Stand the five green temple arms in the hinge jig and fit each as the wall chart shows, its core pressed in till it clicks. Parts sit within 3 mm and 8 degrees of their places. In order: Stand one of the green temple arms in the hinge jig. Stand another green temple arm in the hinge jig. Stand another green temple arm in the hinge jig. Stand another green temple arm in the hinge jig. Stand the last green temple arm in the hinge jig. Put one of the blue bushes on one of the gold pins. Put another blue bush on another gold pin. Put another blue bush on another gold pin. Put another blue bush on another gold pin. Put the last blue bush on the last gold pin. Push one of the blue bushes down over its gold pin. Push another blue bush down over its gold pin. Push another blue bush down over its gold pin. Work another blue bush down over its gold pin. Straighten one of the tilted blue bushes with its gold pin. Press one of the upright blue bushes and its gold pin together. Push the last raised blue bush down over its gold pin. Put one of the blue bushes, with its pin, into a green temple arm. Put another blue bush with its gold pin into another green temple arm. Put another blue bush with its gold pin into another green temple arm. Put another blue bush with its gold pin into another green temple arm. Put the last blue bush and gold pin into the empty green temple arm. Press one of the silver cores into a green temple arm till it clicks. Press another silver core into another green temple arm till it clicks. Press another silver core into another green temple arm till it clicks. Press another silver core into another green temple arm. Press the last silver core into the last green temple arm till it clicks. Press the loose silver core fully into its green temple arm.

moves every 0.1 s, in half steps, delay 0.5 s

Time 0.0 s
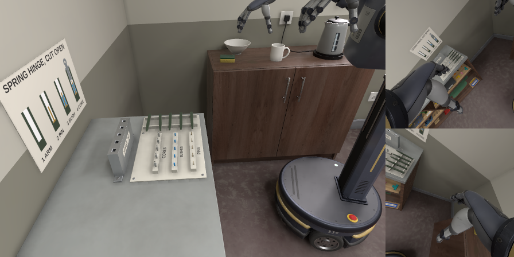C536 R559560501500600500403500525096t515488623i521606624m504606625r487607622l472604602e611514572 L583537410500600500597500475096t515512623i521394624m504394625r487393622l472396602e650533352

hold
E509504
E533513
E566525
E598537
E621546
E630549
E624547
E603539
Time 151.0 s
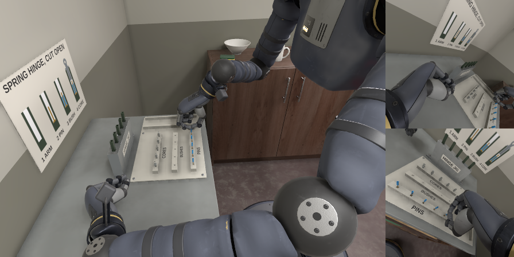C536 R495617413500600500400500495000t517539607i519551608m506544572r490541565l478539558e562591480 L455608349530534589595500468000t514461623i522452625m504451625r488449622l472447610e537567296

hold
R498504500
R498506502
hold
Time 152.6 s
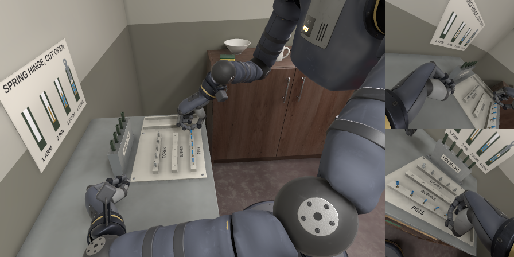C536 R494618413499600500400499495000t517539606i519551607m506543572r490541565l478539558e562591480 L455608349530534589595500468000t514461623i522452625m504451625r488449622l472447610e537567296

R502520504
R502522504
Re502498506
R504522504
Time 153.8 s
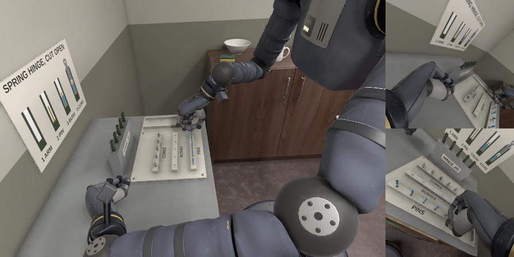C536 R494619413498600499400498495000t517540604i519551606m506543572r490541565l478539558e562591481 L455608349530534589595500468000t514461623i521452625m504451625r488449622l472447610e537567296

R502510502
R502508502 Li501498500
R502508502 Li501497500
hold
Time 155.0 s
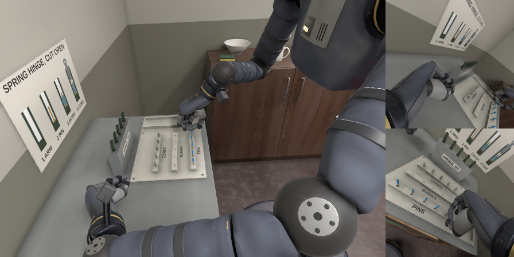C536 R495618414499600500400499495000t517540605i519551607m506543572r490541565l478539558e562591481 L455608349530534589595500468000t514461623i522452625m504451625r488449622l472447610e537567296

R502516502
R502520504
R502520504
R502522504
hold
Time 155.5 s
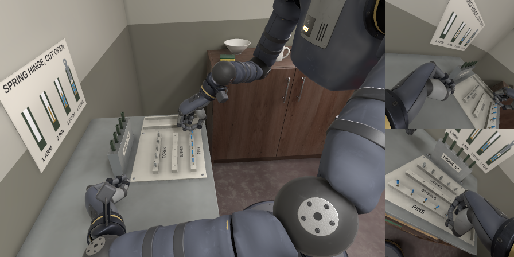C536 R495618413499600499400499495000t517540605i519551607m506543572r490541565l478539558e563591481 L455608349530534589595500468000t514461623i522452625m504451625r488449622l472447610e537567296

hold
hold
R502524504
hold
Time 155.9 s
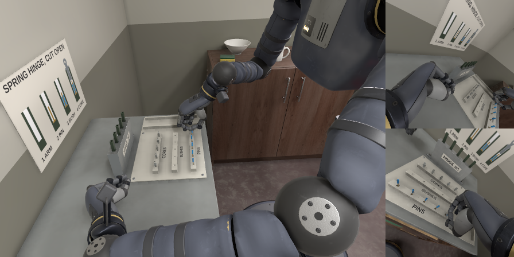C536 R495619413498600499400498495000t517540604i519551606m506543572r490541565l478539558e563591481 L455608349530534589595500468000t514461623i522452625m504451625r488449622l472447610e537567296

R502526504
hold
hold
R504530506
R504532506
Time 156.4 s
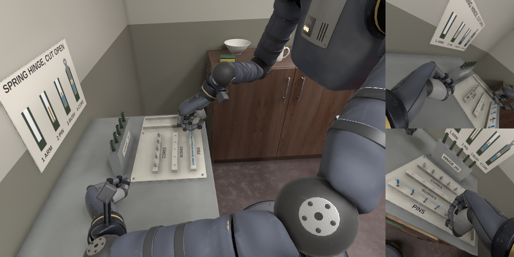C536 R495619413498600499400498495000t517540604i519551606m506543572r490541565l478539558e563591481 L455608349530534589595500468000t514461623i522452625m504451625r488449622l472447610e537567296

R504532506
R504534506
hold
hold
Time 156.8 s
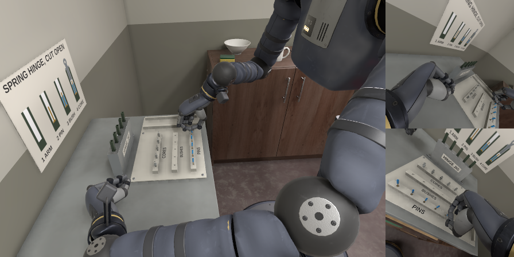C536 R495619413498600499400498495000t517540603i520551606m506543572r490541565l478539558e563591481 L455608349530534589595500468000t514461623i522452625m504451625r488449622l472447610e537567296

R506530506
R506528506
R506526506
R504524506
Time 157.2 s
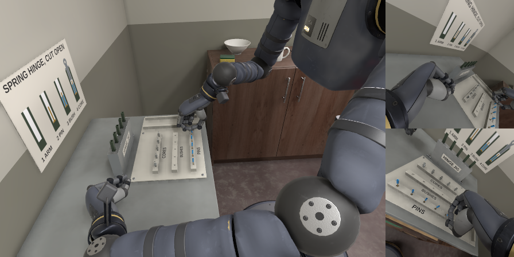C536 R494619414498600499400497495000t517540603i520551605m506543572r490541565l478539558e563591482 L455608349530534589595500468000t514461623i522452625m504451625r488449622l472447610e537567296

R504522506i499503503m500500502r500499502l500500502
R504518506
hold
R502514504t501500503
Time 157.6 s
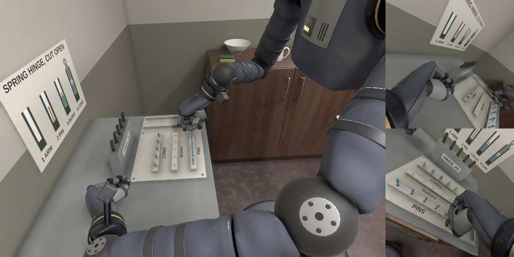C536 R495619414498600499400498495000t517540603i520551605m506543572r490541565l478539558e563591482 L455608349530534589595500468000t514461623i522452625m504451625r488449622l472447610e537567296

Rt501500503
Rt501498503i500502502
Rt501496503m500500499r500501499l501500499
hold
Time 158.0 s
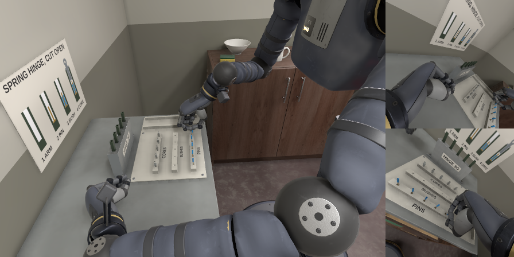C536 R495619414498600499400498495000t517542603i519552605m506543574r490540566l478539560e564591482 L455608349530534589595500468000t514461623i522452625m504451625r488449622l472447610e537567296

Rr500500498
Rm500500499l500500499
hold
hold
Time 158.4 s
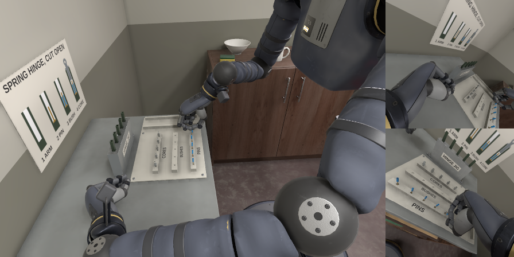C536 R495619414499600499400499495000t517542604i520553606m506544574r490540566l478539560e564591482 L455608349530534589595500468000t514461623i522452625m504451625r488449622l472447610e537567296

R502514502
R504514502
hold
R504514502
Ri499502502
R502512504
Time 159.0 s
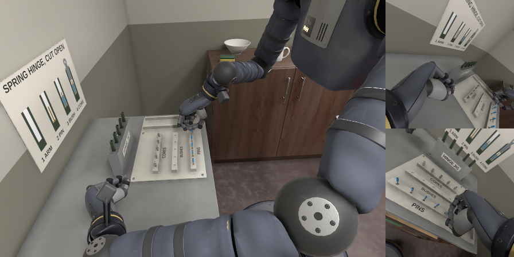C536 R495619414499600499400499495000t517542603i520553605m506544573r490540564l479539558e564591482 L455608349530534589595500468000t514461623i522452625m504451625r488449622l472447610e537567296

hold
R502512502
R498500500500500500500
hold
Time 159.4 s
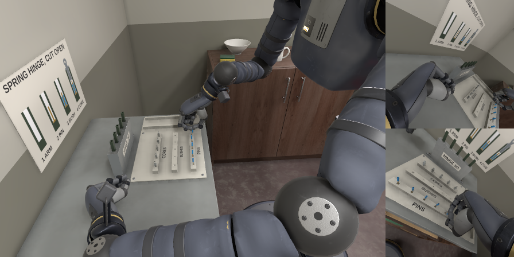C536 R496619414499600499400499495000t517541603i520553605m506544573r490540564l479539558e564591482 L455608349530534589595500468000t514461623i522452625m504451625r488449622l472447610e537567296

R498502500
Rt500499501
hold
hold
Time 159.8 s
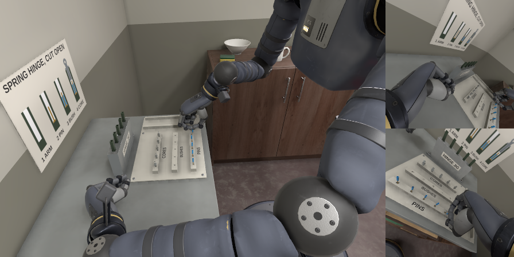C536 R496619415499600499400499495000t517539605i519554607m507544573r490540564l479539558e564591482 L455608349530534589595500468000t514461623i522452625m504451625r488449622l472447610e537567296

hold
hold
R498502498 Li500498500
R498502496
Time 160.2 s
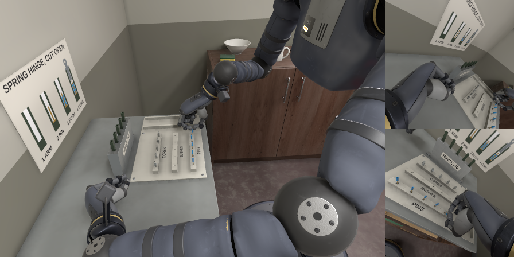C536 R496619415499600499400499495000t517539605i519554607m507544573r490540564l479539558e564591482 L455608349530534589595500468000t514461623i522452625m504451625r488449622l472447610e537567296

R496502496
R496502496
R496502496
R496504496
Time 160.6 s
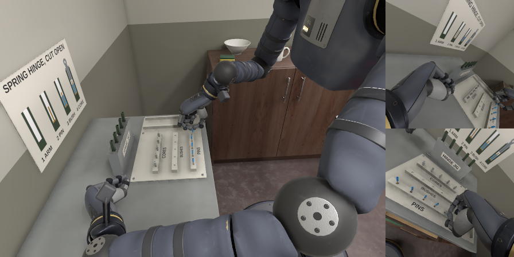C536 R496619415499600499400499495000t517539605i519554607m507544573r490540564l479539558e564591482 L455608349530534589595500468000t514461623i522452625m504451625r488449622l472447610e537567296

R496504496
R496502494
hold
R496504498
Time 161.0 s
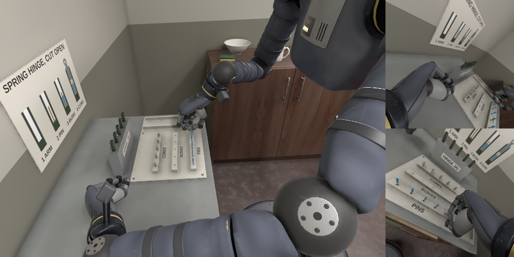C536 R495618414499600499400499495000t517539605i519554607m507544573r490540564l479539558e563591481 L455608349530534589595500468000t514461623i521452625m504451625r488449622l472447610e537567296

R498504498
hold
R500502500
Li501497500
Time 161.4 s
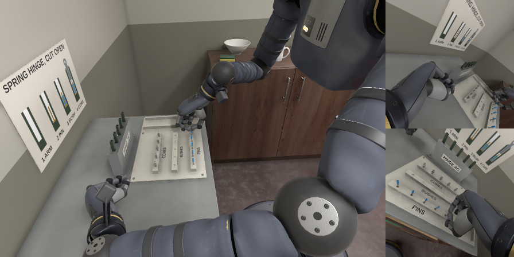C536 R494618413499600499400499495000t517539605i519554607m507544573r490540564l479539558e563591480 L455608349530534589595500468000t514461623i521452625m504451625r488449622l472447610e537567296

hold
hold
R500500500
R500496500
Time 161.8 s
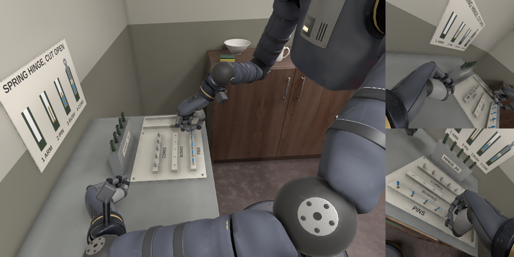C536 R494618413499600499400499495000t517540605i519554607m507544573r490540564l479539558e562591480 L455608349530534589595500468000t514461623i521452625m504451625r488449622l472447610e537567296

R500494500t501498501i500501500
R498492500t500496501i499504501m500500501r500500501l500500501
R500488500t500495500i499506500m500500502r500500502
R500486500i499505500l500500501 Li500498500
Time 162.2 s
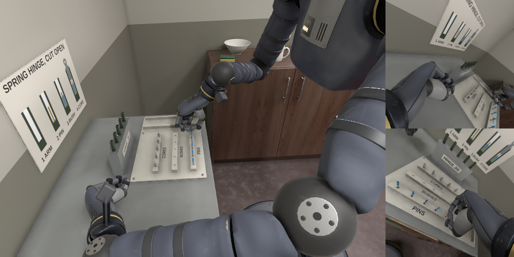C536 R494618413499600499400499495000t517539605i519554607m507544573r490540564l479539558e562591480 L455608349530534589595500468000t514461623i522452625m504451625r488449622l472447610e537567296

R500490496t500498500
R502494492t500504500i500496500
R503496482
R505496474t500504500i500495500
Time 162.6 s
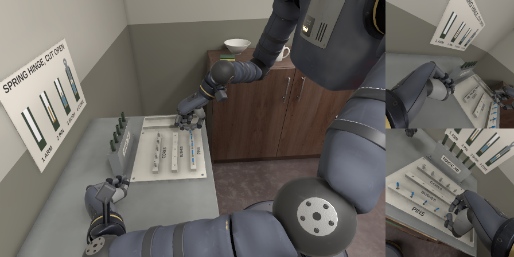C536 R494616413499600499400499495002t517535606i518559607m507544574r491540566l479539559e562591480 L455608349530534589595500468000t514461623i522452625m504451625r488449622l472447610e537567296

R504496470i500495500
R502498472i501495500
R501500482t500501500
R501502490t500503500
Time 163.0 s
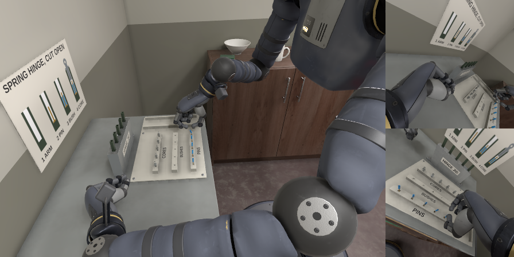C536 R494615411499600499400499495000t517537606i518557608m507544574r491540566l479539559e561592478 L455608349530534589595500468000t514461623i522452625m504451625r488449622l472447610e537567296

Rt500504500
Rt500500499
Rt500500499i500498499m500500499r500500499
Rl500500499
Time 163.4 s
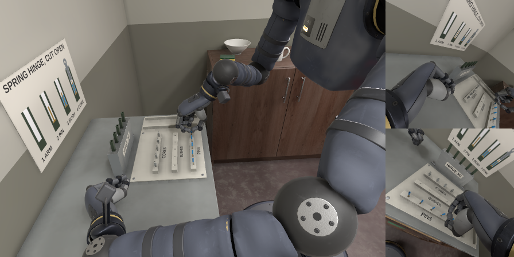C536 R495614405499600500400499495000t517539606i519552608m507544574r491540566l479539559e559593472 L455608349530534589595500468000t514461623i522452625m504451625r488449622l472447610e537567296

Rm500500498r500500499
hold
Rr499501499
hold
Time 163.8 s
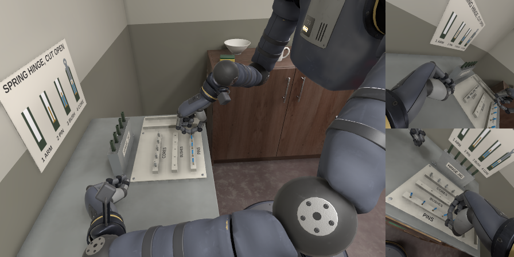C536 R495615405499600499400499495000t517539606i519552608m507544574r491540566l479539559e559594472 L455608349530534589595500468000t514461623i522452625m504451625r488449622l472447610e537567296

Rr500500499
hold
R500504500
R500508500500500498500
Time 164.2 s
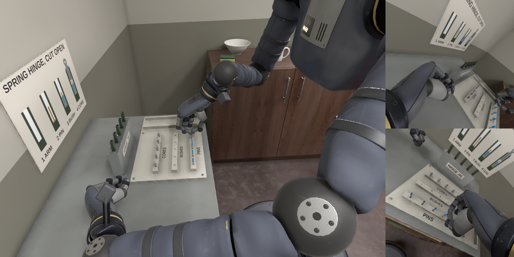C536 R495615405499600499400499495000t517539606i519551608m507544572r490540565l478539558e559594472 L455608349530534589595500468000t514461623i522452625m504451625r488449622l472447610e537567296

R500508500
R500508500502500498500
R500510500
R500508500
R502506500
